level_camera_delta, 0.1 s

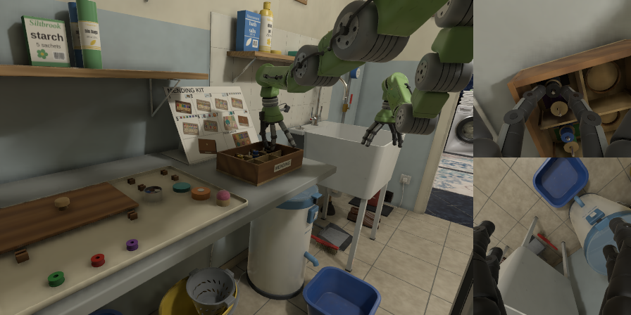R 653 269 1139, 0 100 0, -100 0 -8, 126, tips 18 -74 147, 18 74 147, -18 74 147, -18 -74 147. L 154 261 1016, 15 99 7, 50 -1 -87, 126, tips 18 103 129, 18 -103 128, -18 -15 154, -18 19 154. Base. Camera 331, 1 31 95, 100 -5 0

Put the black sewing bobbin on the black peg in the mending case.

R500500500500500500500 L500500500i500500500m500502499r500499500 B500500500
